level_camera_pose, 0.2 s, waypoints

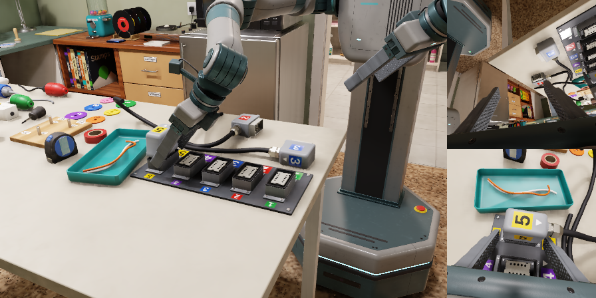R -139 392 802, -53 81 26, 44 -1 90, 90. L 293 237 799, -41 70 58, -81 1 -58, 90. Camera 436, -2 44 90, 100 4 0
R465598450447581526544499590090 L573559450459570558419501442090

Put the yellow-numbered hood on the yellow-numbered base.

R464596451448582526544499590092
